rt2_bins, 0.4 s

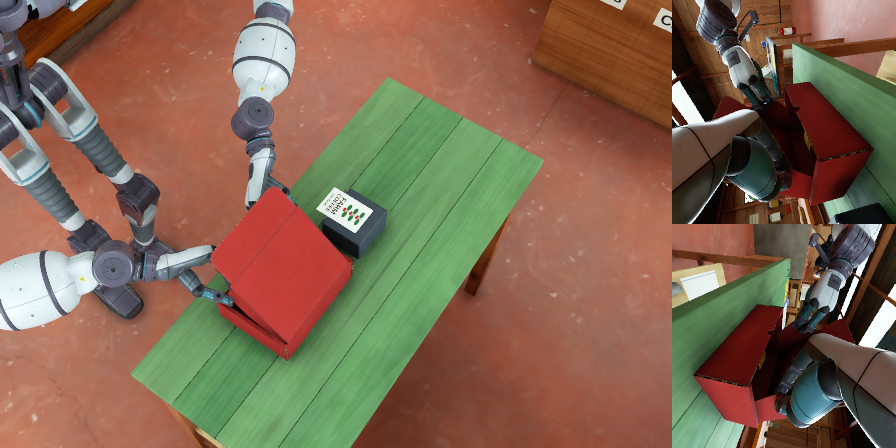R 688 -108 137, 90 -1 -43, 6 99 9, 0, tips 22 47 152, 29 63 153, 5 66 153. L 686 116 137, 90 3 -44, -7 99 -8, 0, tips 19 -47 152, 26 -64 153, 6 -66 153. Base. Camera 1234 -491 1565, -28 40 -87, 81 58 0

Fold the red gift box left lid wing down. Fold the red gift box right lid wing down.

0 128 128 128 128 127 128 255 128 128 128 128 128 128 128 128 128 128 128 128 128 128 128 255 128 128 128 128 127 129 128 127 128 128 128 128
